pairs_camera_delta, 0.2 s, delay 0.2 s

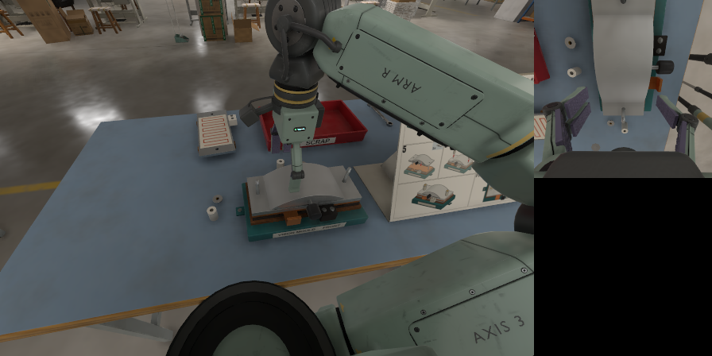R 41 -23 420, 0 67 74, 16 73 -66, 103. Base. Head -10 48. Camera 1286, 0 -67 -74

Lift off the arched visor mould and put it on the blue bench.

position x=+40 y=+19 z=+31 | base forward=+0 left=+0 turn_left=+0.0
